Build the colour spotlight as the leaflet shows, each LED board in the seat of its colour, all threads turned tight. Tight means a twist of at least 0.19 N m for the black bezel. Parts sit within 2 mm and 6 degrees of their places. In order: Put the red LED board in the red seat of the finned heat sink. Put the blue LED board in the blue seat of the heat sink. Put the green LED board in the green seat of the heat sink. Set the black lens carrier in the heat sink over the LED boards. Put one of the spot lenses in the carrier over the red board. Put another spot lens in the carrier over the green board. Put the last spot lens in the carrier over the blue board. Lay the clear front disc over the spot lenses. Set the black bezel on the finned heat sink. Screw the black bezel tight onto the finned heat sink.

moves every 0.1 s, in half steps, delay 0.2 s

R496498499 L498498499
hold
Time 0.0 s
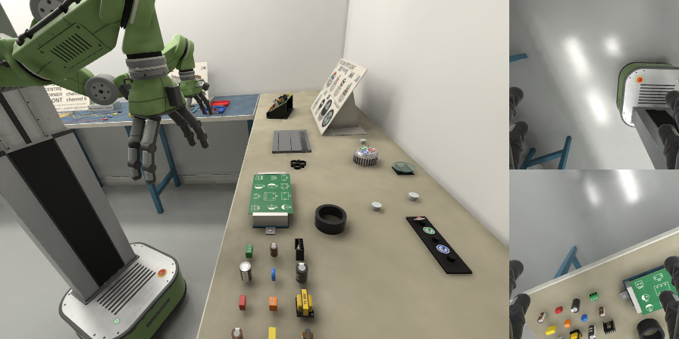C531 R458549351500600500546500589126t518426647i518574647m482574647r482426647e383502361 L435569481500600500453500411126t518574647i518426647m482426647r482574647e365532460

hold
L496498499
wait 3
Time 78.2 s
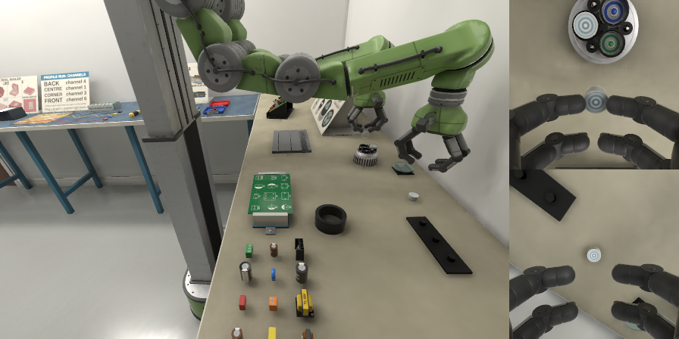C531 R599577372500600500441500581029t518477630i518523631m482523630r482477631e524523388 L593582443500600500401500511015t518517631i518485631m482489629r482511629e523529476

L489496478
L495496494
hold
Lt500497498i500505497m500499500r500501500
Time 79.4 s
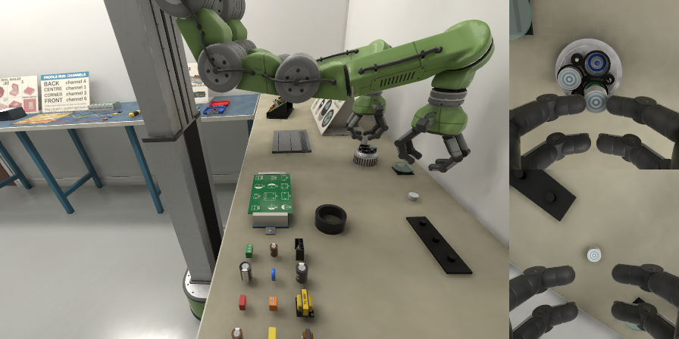C531 R599577372500600500441500581029t518477630i518523631m482523630r482477631e524523388 L589586434500600500401500511015t518517631i518485631m482490629r482510629e522530472

hold
Lt500497498i500505497m500499500r500501500
L497498501
Lt500498499i500504498
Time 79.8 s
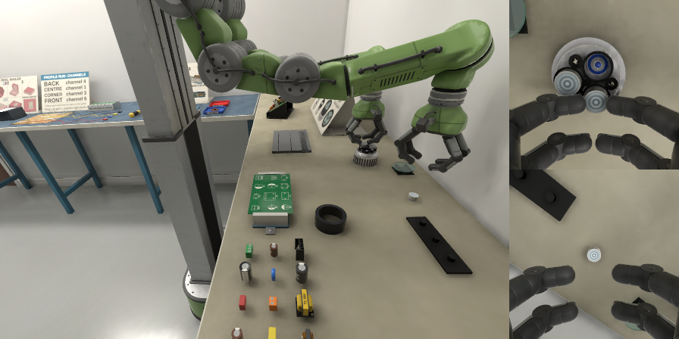C531 R599577372500600500441500581029t518477630i518523631m482523630r482477631e524523388 L589589434500600500401500511015t518517631i518485631m482491629r482509629e522531472

Lt500499500i500501500m500501500r500499500
Lt500501500i500499500m500501500r500499500
Li500498500m500499500r500501500
Lt500503500i500497500m500497500r500503500
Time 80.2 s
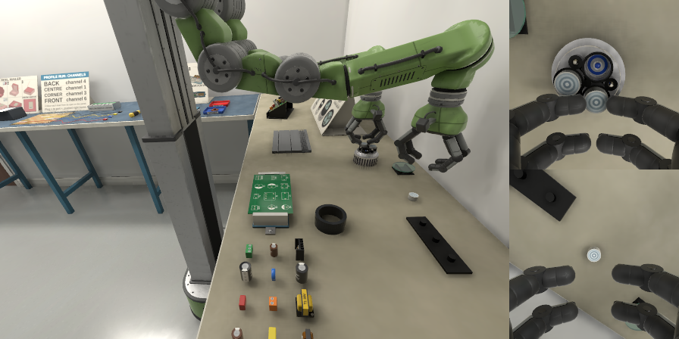C531 R599577372500600500441500581029t518477630i518523631m482523630r482477631e524523388 L589589434500600500401500511015t518517631i518486631m482490629r482510629e522531472

Lt500505500i500494500m500491501r500509501
Lt500503500i500496500m500491502r500509502
Lt500501499
Lm500496501r500504501
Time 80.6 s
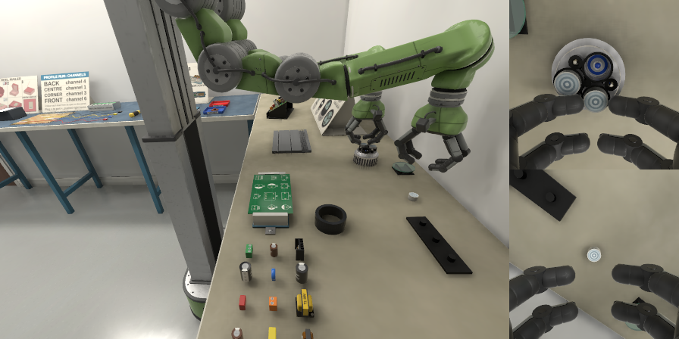C531 R599577372500600500441500581029t518477630i518523631m482523630r482477631e524523388 L589589434500600500401500511019t518519631i518484631m482489629r482511629e522531472

hold
Lt500499500
Lm500499500
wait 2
R502514504 L497482505
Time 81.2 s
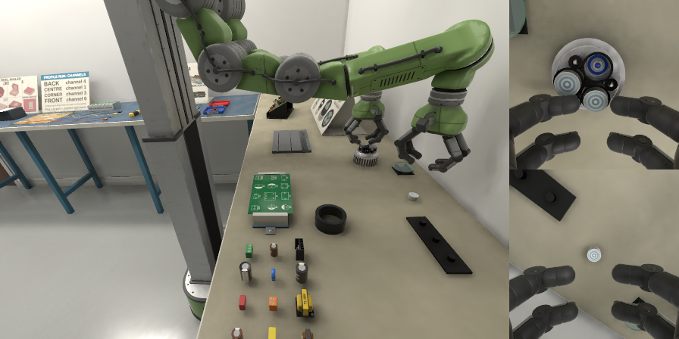C531 R599577372500600500441500581029t518477630i518523631m482523630r482477631e524523388 L589589434500600500401500511024t518520630i518480631m482480631r482520631e522531472

R506530509 L493468510
R509542511e506504502 L479470527e485510514
R511546512e513510502 L466484547e488512511
R508542513 L453498565e452526542
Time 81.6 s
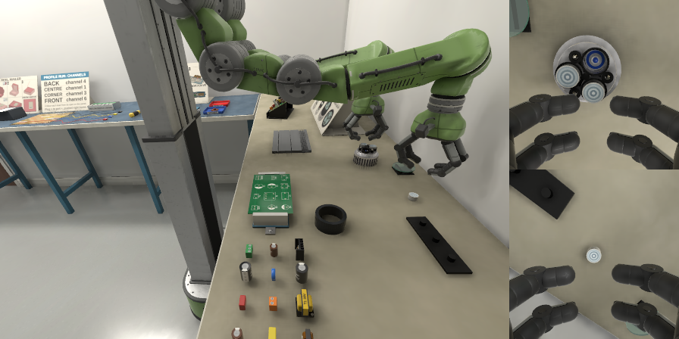C531 R600581373500600500441500581029t518477630i518523631m482523630r482477631e524524388 L588586434500600500401500511024t518520630i518480631m482480631r482520631e521530473

R508530510501500498500 L445508576e442532550
R503516507 L441514583e437532549
L442514581e441526544
L445514576e441522540
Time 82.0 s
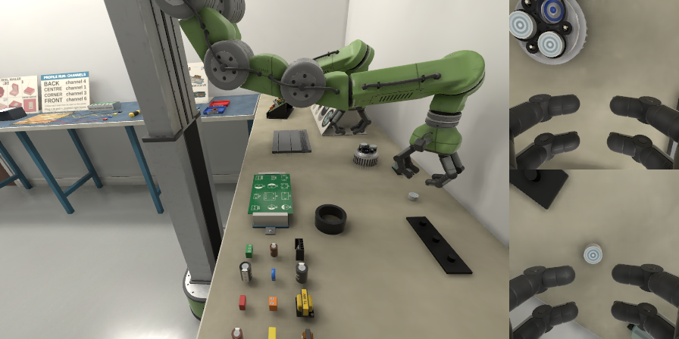C531 R603590375500600500441500581029t518477630i518523631m482523630r482477631e527526389 L578585449501600499401501511024t518520630i518480631m482480631r482520631e511536481

L450514570e447518534
L459512557e457514527
L470508540e471508517
L485504521e487504508
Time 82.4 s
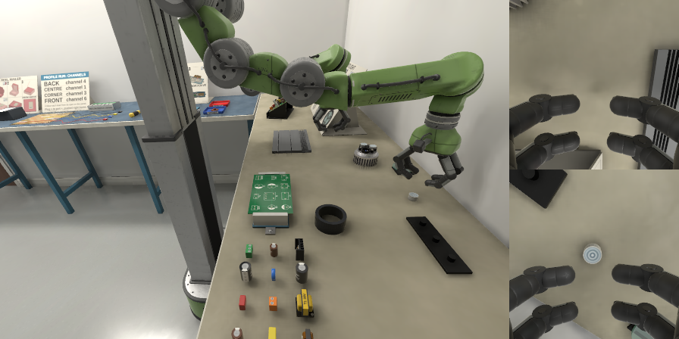C531 R603590375500600500441500581029t518477630i518523631m482523630r482477631e527526389 L567588464501600499401501511024t518520630i518480631m482480631r482520631e497541490

L494500508e499500502
Le503500499
hold
R497502501
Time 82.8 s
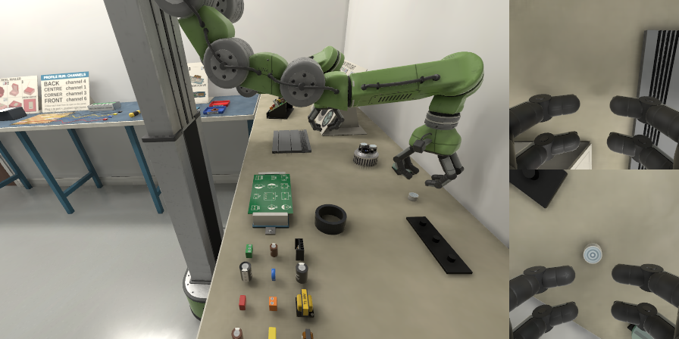C531 R603590375500600500441500581029t518477630i518523631m482523630r482477631e527526389 L565588468500600500401500511024t518520630i518480631m482480631r482520631e493542493

R497516501
R497532501
R498536499
R498532499
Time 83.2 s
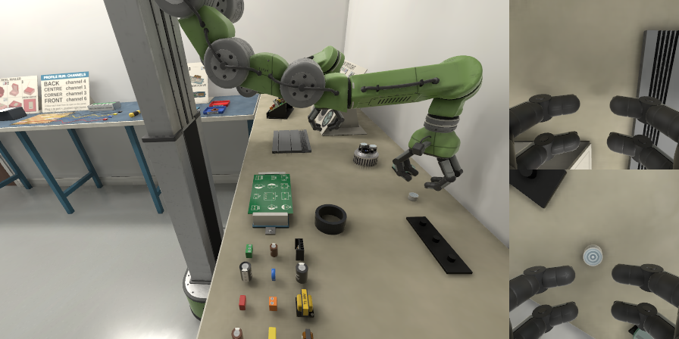C531 R603593375500600500441500581029t518477630i518523631m482523630r482477631e527526389 L565588468500600500401500511024t518520630i518480631m482480631r482520631e493542493

R497526501
R497520501
R497510501498500499500
hold
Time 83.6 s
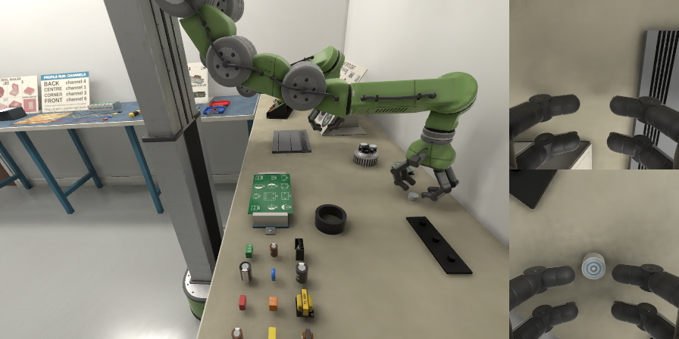C531 R603600375500600500441500581029t518477630i518523631m482523630r482477631e527528389 L565588468500600500401500511024t518520630i518480631m482480631r482520631e493542492

hold
hold
Rt500505501i500495500m500495500r500505500
hold
Rt500505500i500495500m500495500r500505500
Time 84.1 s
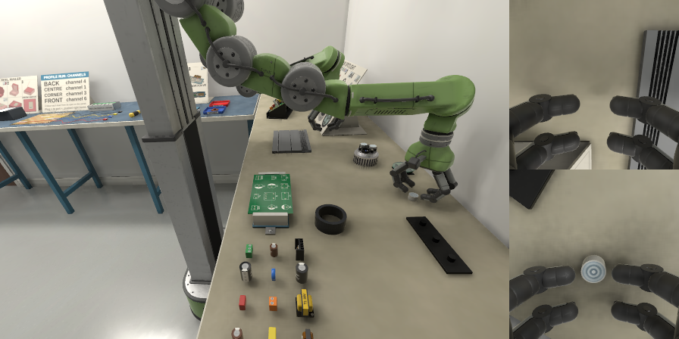C531 R603601375500600500441500581029t518477630i518523631m482523630r482477631e527528389 L565588468500600500401500511024t518520630i518480631m482480631r482520631e493542492

Rt500503500i500495500m500495500r500505500
Rt500502500i500495500m500495500r500505500
Rt500502500
Rt500503500
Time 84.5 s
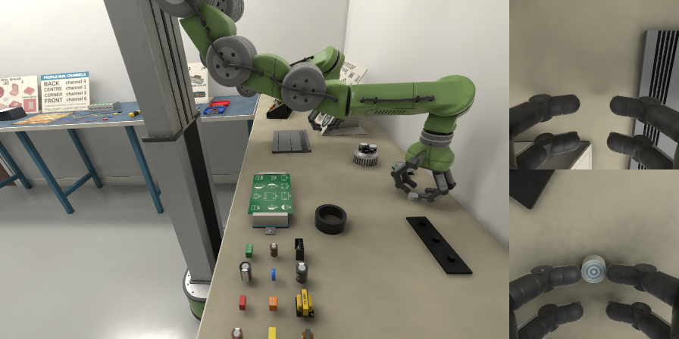C531 R603601375500600500441500581019t518483631i518517631m482517630r482483631e527528389 L565588468500600500401500511024t518520630i518480631m482480631r482520631e493542492

Rt500500499i500497498m500498499r500502499
Rt500502497i500494496m500496497r500504497
Rt500504497i500490495m500493496r500507496
Rt500505497i500492496
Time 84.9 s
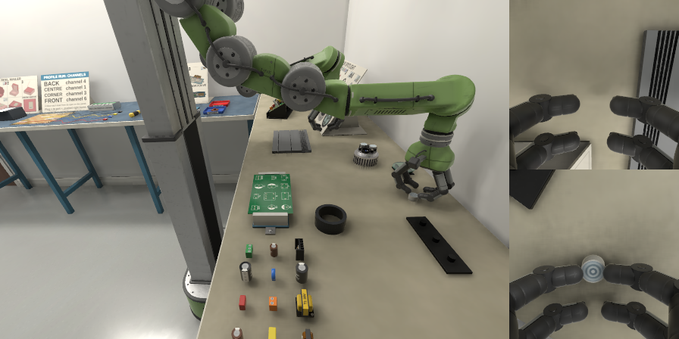C531 R603601375500600500441500581016t518484631i518515631m482513630r482487631e527528389 L565588468500600500401500511024t518520630i518480631m482480631r482520631e493542492

Rt500507497i500490496m500495498r500506498
hold
Ri500491496m500498500r500502500
Rt500506497i500492496m500500501r500500501
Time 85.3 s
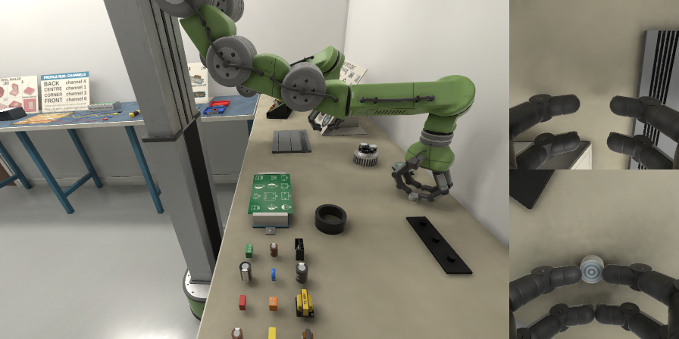C531 R603601375500600500441500581016t518483631i518514631m482507627r482493627e527528389 L565588468500600500401500511024t518520630i518480631m482480631r482520631e493542492

R499490502t500504498i500494497m500501501r500498501
R498474503t500503498i500495497m500503501r500497501
R494462515i500496498m500503501r500497501
R488462535t500502499i500497499m500503502r500497502
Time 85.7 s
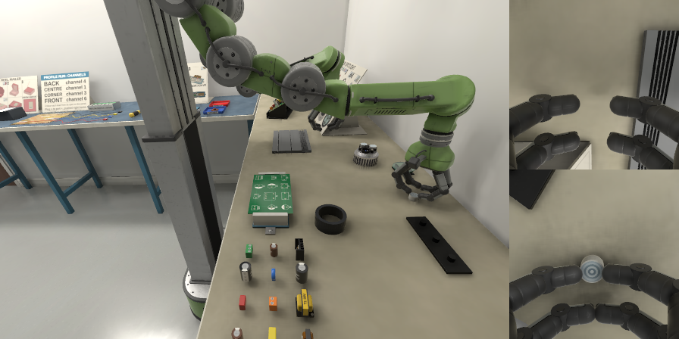C531 R603600375500600500441500581015t518483631i518514631m482507628r482493628e527528389 L565588468500600500401500511024t518520630i518480631m482480631r482520631e493542492

R482464558
R477464579r500498501
R477464591
R476464595501500503500m500501500
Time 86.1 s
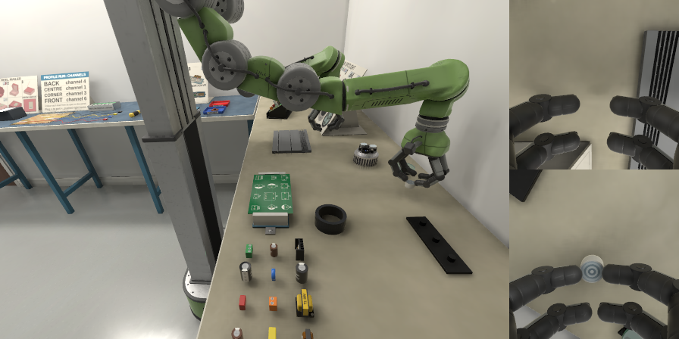C531 R601593381501600500441501581016t518483631i518514631m482511629r482490630e524529392 L565588468500600500401500511024t518520630i518480631m482480631r482520631e493542492

R474464594
R474464594t500503498i500496498m500500499r500501499
R475466592i500495498m500499499
R475470590t500504498i500495497m500498499r500502499
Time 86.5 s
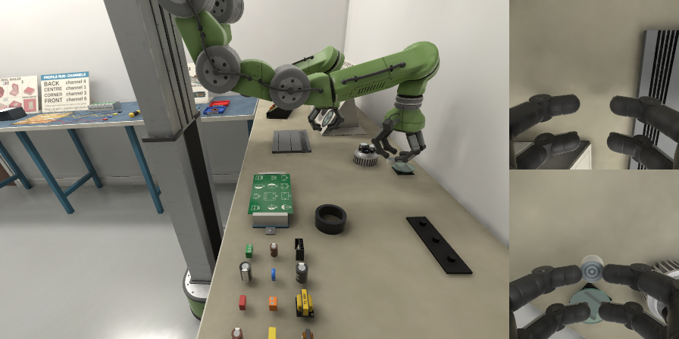C531 R596585401500600499441501581016t518483631i518514631m482511630r482489630e519530401 L565588468500600500401500511024t518520630i518480631m482480631r482520631e493542492

R477480579i500494497m500497499r500503499
R483488561i500493497
R490492536
R494496515i500494497
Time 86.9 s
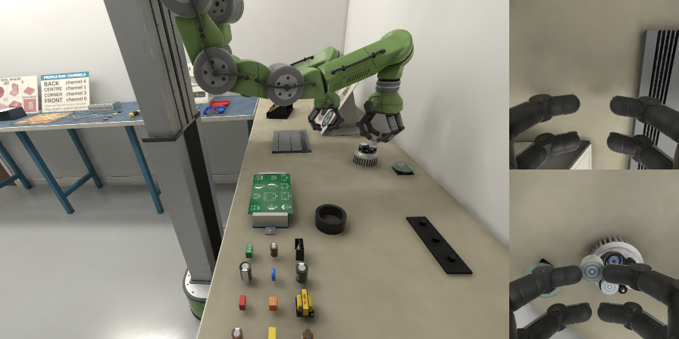C531 R592580418500600499441501581016t518483631i518515631m482510629r482490629e516530408 L565588468500600500401500511024t518520630i518480631m482480631r482520631e493542492

Rm500501500r500499500
R498500499t500503499i500495498m500502501r500498501
Ri500496498
R498508499t500502499i500497498m500503501r500497501
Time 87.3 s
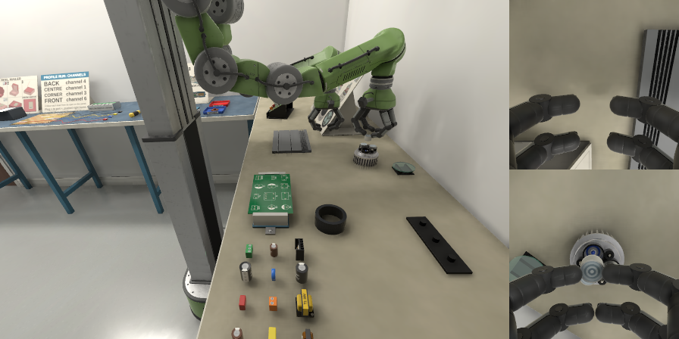C531 R590578425500600500441500581015t518483631i518514631m482508628r482492629e516529410 L565588468500600500401500511024t518520630i518480631m482480631r482520631e493542492

R497526501501500498500
R497536501m500502501
R497532501
R500524500501500498500t500503498i500495498m500499500r500501500
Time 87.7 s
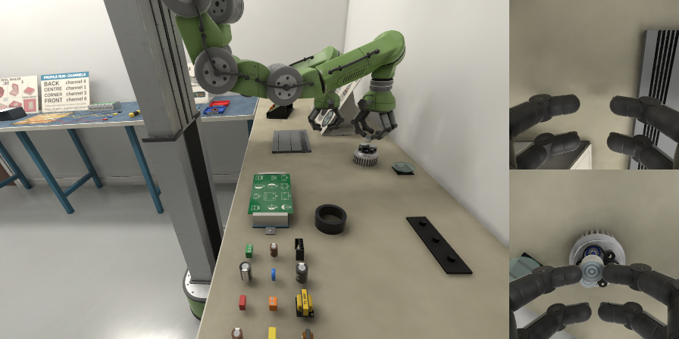C531 R591581425500600500441500581015t518483631i518514631m482511629r482489630e516531410 L565588468500600500401500511024t518520630i518480631m482480631r482520631e493542492

R497522501t500504498m500497499r500503499
R497518501
R497508501i500494497
hold
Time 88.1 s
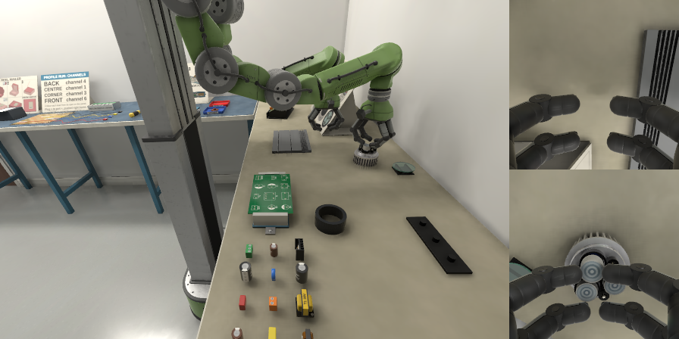C531 R591587425500600501441500581016t518483631i518515631m482511630r482489630e515533410 L565588468500600500401500511024t518520630i518480631m482480631r482520631e493542492

Rt500503498
Ri500495497m500501500r500499500
hold
Rt500502499i500496498m500502501r500498501
R498498496
hold
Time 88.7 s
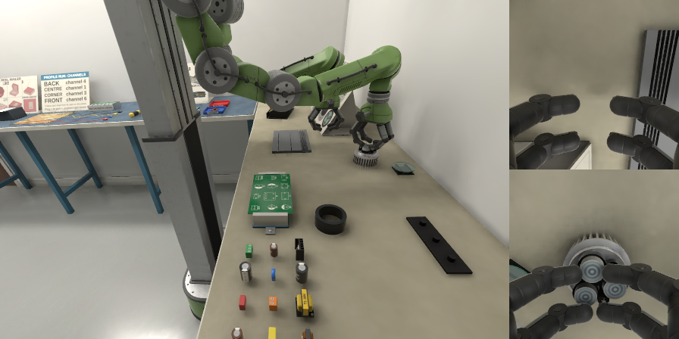C531 R591589425500600501441500581016t518483631i518515631m482509629r482491629e515534410 L565588468500600500401500511024t518520630i518480631m482480631r482520631e493542492

Ri500495498
hold
hold
Rt500501499i500498499
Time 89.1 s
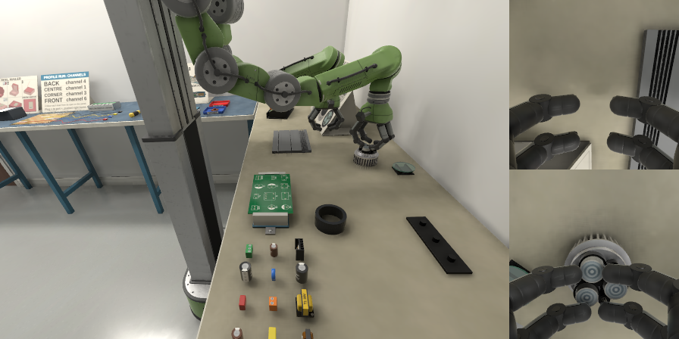C531 R591589425500600501441500581016t518483631i518514631m482511630r482489630e515534409 L565588468500600500401500511024t518520630i518480631m482480631r482520631e493542492

Rt500501500i500501500
Rt500499500m500501500r500499500
Rt500498500i500502500m500502500r500498500
Rt500496500i500503500m500505500r500495500
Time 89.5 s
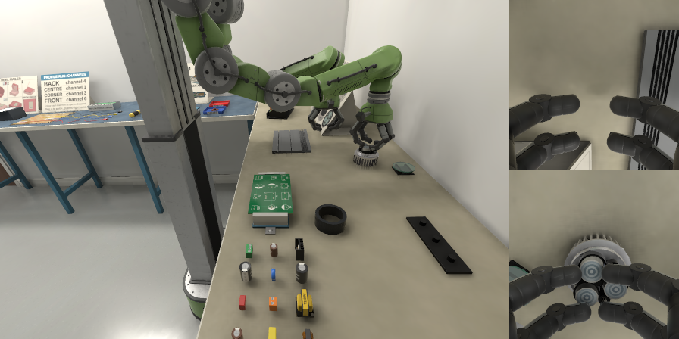C531 R591589425500600501441500581016t518483631i518514631m482511630r482489630e515534409 L565588468500600500401500511024t518520630i518480631m482480631r482520631e493542492

Ri500505499m500508500r500492500
Rm500507501r500493501
Rr500495501
hold
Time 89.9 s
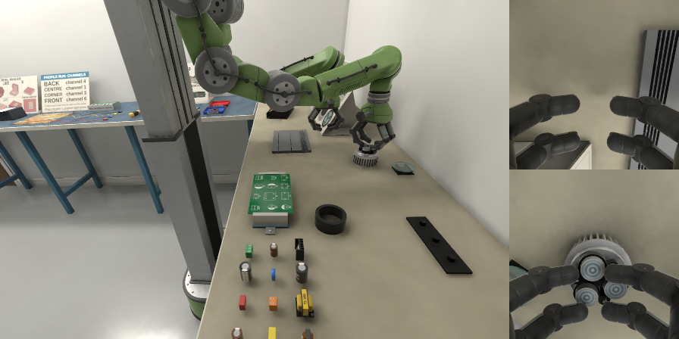C531 R591589425500600501441500581022t518480631i518517631m482515630r482485630e515534409 L565588468500600500401500511024t518520630i518480631m482480631r482520631e493542492

Rt500501499
Rm500501500
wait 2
R503484495500504500500
R512470489500510500500
R535472471500524500500
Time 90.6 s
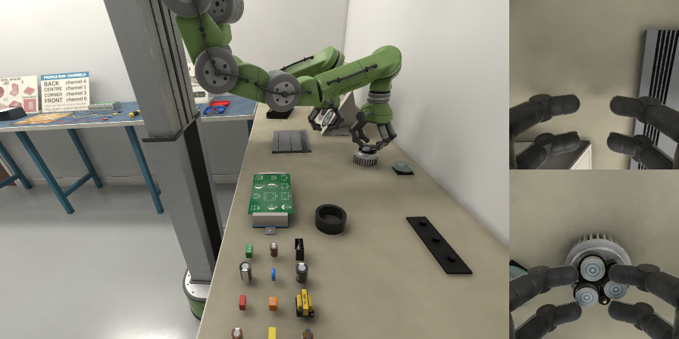C531 R591589425500600501441500581024t518480630i518520630m482520631r482481631e515534409 L565588468500600500401500511024t518520630i518480631m482480631r482520631e493542492

R556484451499540502500
R571490439499550502500 L498500499
R572492438500552500500
R559492449499544497500
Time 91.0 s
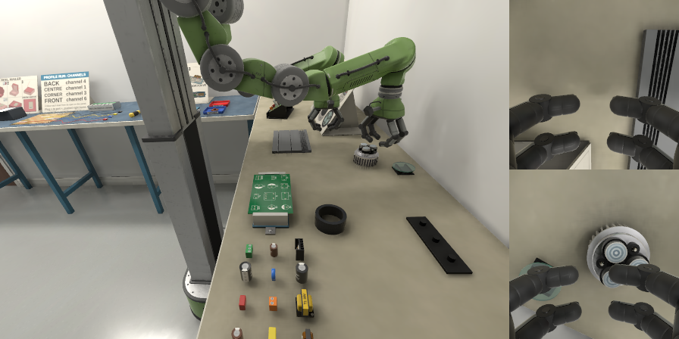C531 R598584419500600500456500590024t518480630i518520630m482520631r482481631e522529408 L565588468500600500401500511024t518520630i518480631m482480631r482520631e493542492

R540492462499532497500
R519494479499518497500
hold
hold
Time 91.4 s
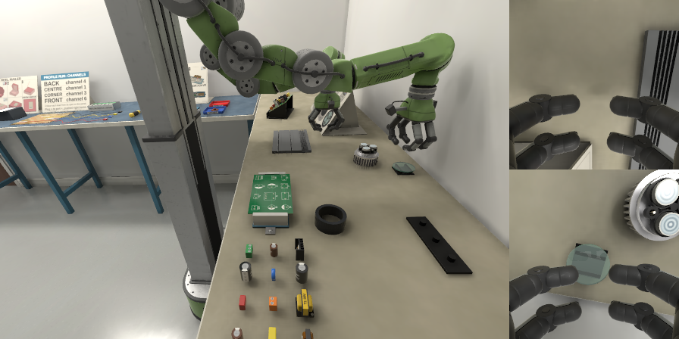C531 R611583408499600500486500599024t518480630i518520630m482520631r482481631e534522404 L565589468500600500401500511024t518520630i518480631m482480631r482520631e493542493

hold
R499498502500500500500
hold
Rt500498502i500502502m500502502r500497502
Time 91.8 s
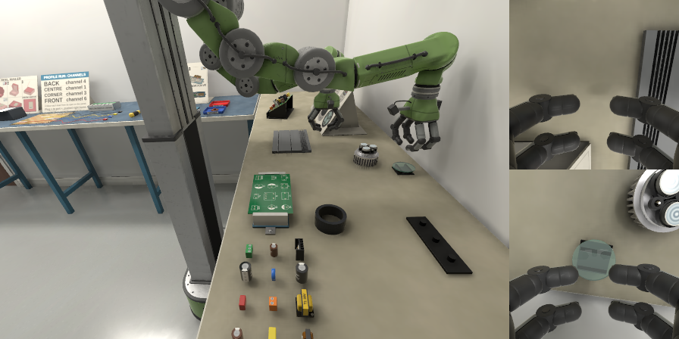C531 R612583407500600500489500599024t518480630i518520630m482520631r482481631e534521403 L565588468500600500401500511024t518520630i518480631m482480631r482520631e493542493

Rt500487511i500513511m500513511r500486511
Rt500470517i500533517m500533517r500467517
Rt500454514i500542514m500542514r500458514
Rt500460506i500538506m500538506r500463506
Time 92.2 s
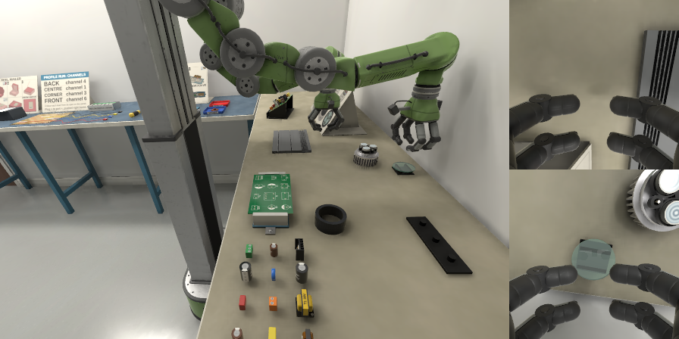C531 R612583407500600500489500599030t518477634i518523633m482523634r482477634e534521403 L565589468500600500401500511024t518520630i518480631m482480631r482520631e493542493

Ri500522501
Rt500489498i500514498m500514498r500486498
Ri500507499
hold
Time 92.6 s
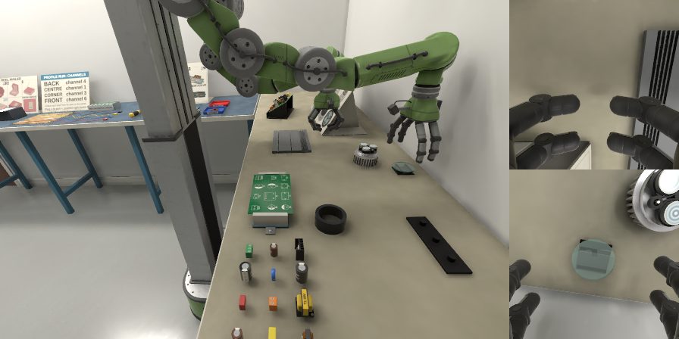C531 R612583407500600500489500599121t518430648i518567648m482567648r482434648e534521403 L565589468500600500401500511024t518520630i518480631m482480631r482520631e493542493

hold
hold
R497520498t500509500i500494500m500494500r500506500
R497540498t500513500i500488500m500488500r500512500
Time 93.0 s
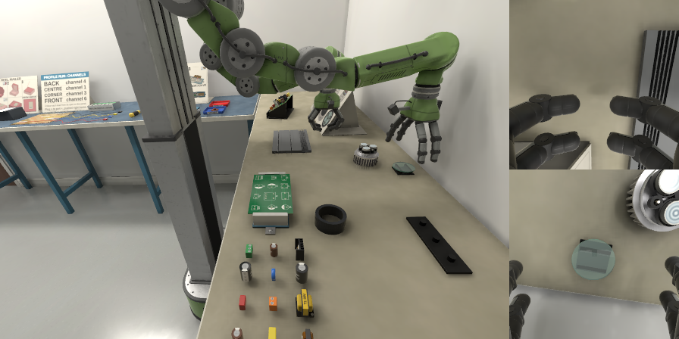C531 R612583407500600500489500599126t518426646i518574646m482574646r482426646e534521403 L565589468500600500401500511024t518520630i518480631m482480631r482520631e493542493

R497548498t500512500i500488500m500488500r500512500
R498544499t500509500i500489500m500489500r500512500
R496536499t500506500i500489500m500489500r500512500
R497526501t500505500i500489500m500488500r500512500
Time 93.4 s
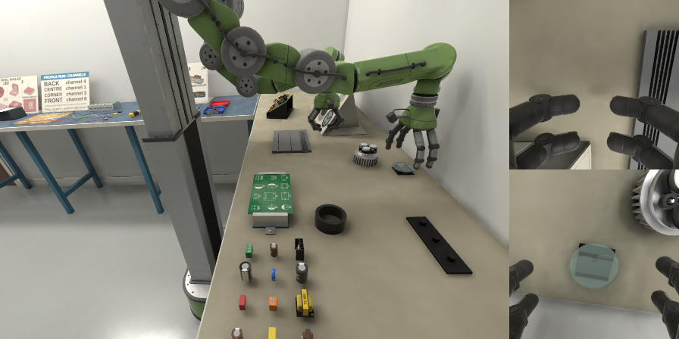C531 R612589407500600500489500599110t518437647i518564647m482563647r482437647e535523403 L565589468500600500401500511024t518520630i518480631m482480631r482520631e493542493

R497522501t500505500i500489500m500489500r500512500
R497522501t500506500i500489500m500489500r500511500
Rt500507500i500495500m500495500r500505500
R497502501t500508500i500495500m500495500r500505500
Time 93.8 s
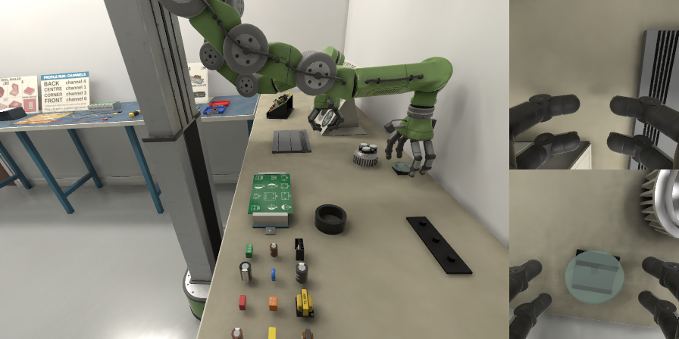C531 R612596407500600500489500599091t518445647i518551647m482551647r482450647e535524403 L565589468500600500401500511024t518520630i518480631m482480631r482520631e493542493

Rt500509500i500496500m500497500
Rt500499500i500495500m500495500r500505500
Rt500502500i500489499m500489499r500511499
Rt500501500i500499500m500499500r500499500
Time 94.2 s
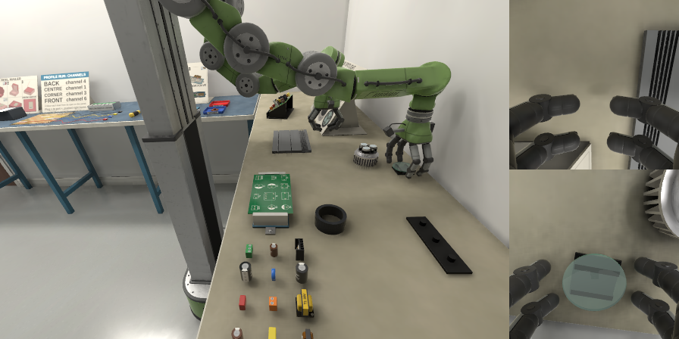C531 R612598407500600500489500599077t518452647i518545647m482545647r482456647e535524403 L565589468500600500401500511024t518520630i518480631m482480631r482520631e493542493

Ri500498500m500498500r500502500
Ri500498500m500498500r500502500
Rt500506500i500491500m500491500r500510500
Rt500511500i500489500m500489500r500510500
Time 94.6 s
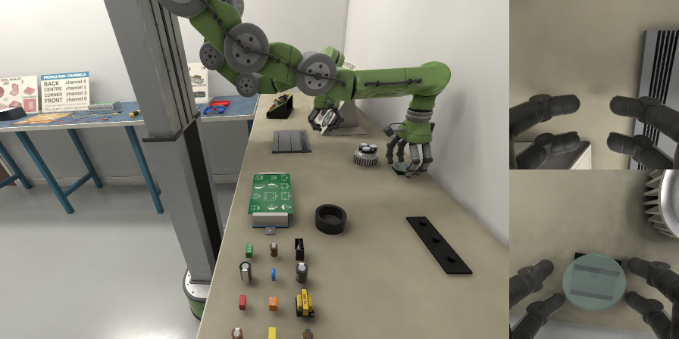C531 R612598407500600500489500599068t518456647i518539647m482539647r482461646e535524403 L565589468500600500401500511024t518520630i518480631m482480631r482520631e493542493

Rt500512500i500495500m500495500r500505500
Rt500511500i500499500m500499500r500499500
Rt500500499i500495499m500495499r500506499
Rt500501499i500489498m500489498r500512498
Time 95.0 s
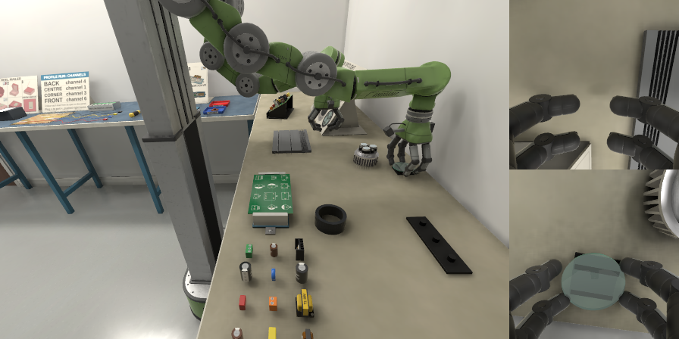C531 R612598407500600500489500599053t518463647i518532647m482532647r482468647e535524403 L565589468500600500401500511024t518520630i518480631m482480631r482520631e493542493

Rt500504498i500484496m500484496r500515496
Ri500487497m500487497r500514497
Rt500506499m500489498r500515497
Rm500490498
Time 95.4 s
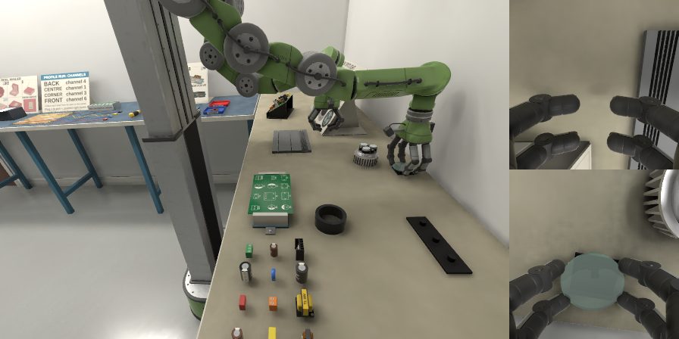C531 R612598407500600500489500599048t519466646i518530646m482529646r482468647e535524403 L565589468500600500401500511024t518520630i518480631m482480631r482520631e493542493

hold
R497494501
R497478501
R494460501
R487444508
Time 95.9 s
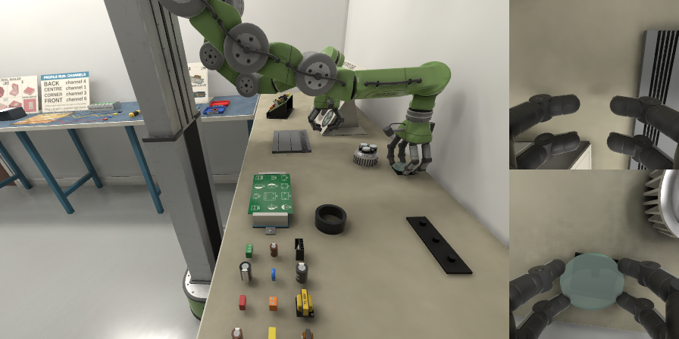C531 R612598407500600500489500599047t519466646i518529646m482529646r482468646e535524403 L565589468500600500401500511024t518520630i518480631m482480631r482520631e493542493

R475436519
R457432534
R440436549
R428458560
